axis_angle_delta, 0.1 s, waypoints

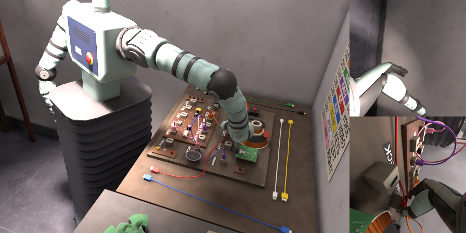R 364 -419 851, 78 14 -61, -17 99 1, 9, tips 12 22 105, 13 51 106, 6 37 54. L 52 303 710, 94 1 35, -27 -61 74, 81, tips 13 10 103, 18 -89 104, 3 -90 105. Base. Camera -516 -1016 1613, 55 61 -56, 76 -65 4

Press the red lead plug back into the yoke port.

right position: 0.0 -0.1 1.1; rotation: -0.34 0.90 0.25 2.9; gripper: 0.0; thumb: 0.1 1.1 -0.2; index: 0.2 -1.3 -0.4; middle: 0.0 0.1 -0.2
left position: 0.1 0.0 0.0; rotation: 0.75 0.66 0.05 0.1; thumb: 0.0 0.0 0.0; index: 0.0 0.0 0.0; middle: 0.0 0.0 0.0
base: 0.0 0.0 0.0
